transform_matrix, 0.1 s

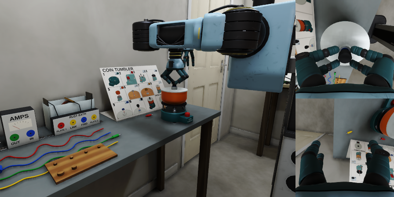R 459 -297 273, 0 0 -100, 0 100 0, 112, tips 19 -66 131, 19 66 131, -19 66 131, -19 -66 131. L 405 -60 179, 0 0 -100, -100 -4 0, 21, tips 19 19 109, 19 -19 109, -19 -19 109, -19 19 109. Base. Camera -31 717 321, 60 -77 -23, -79 -62 -1
right matrix: -1.000 0.000 -0.002 0.459 0.000 1.000 0.001 -0.297 0.002 0.001 -1.000 0.273; gripper: 0.112; thumb: 0.019 -0.066 0.131; index: 0.019 0.066 0.131; middle: -0.019 0.066 0.131; ring: -0.019 -0.066 0.131
left matrix: 0.036 -0.999 0.000 0.405 -0.999 -0.036 -0.002 -0.060 0.002 0.000 -1.000 0.179; gripper: 0.021; thumb: 0.019 0.019 0.109; index: 0.019 -0.019 0.109; middle: -0.019 -0.019 0.109; ring: -0.019 0.019 0.109
base: 0.000 0.000 0.000

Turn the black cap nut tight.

right matrix: -1.000 0.000 -0.002 0.459 0.000 1.000 0.000 -0.297 0.002 0.000 -1.000 0.273
left matrix: 0.637 -0.771 0.000 0.404 -0.771 -0.637 0.000 -0.060 0.000 0.000 -1.000 0.179; thumb: 0.019 0.018 0.109; index: 0.019 -0.018 0.109; middle: -0.019 -0.018 0.109
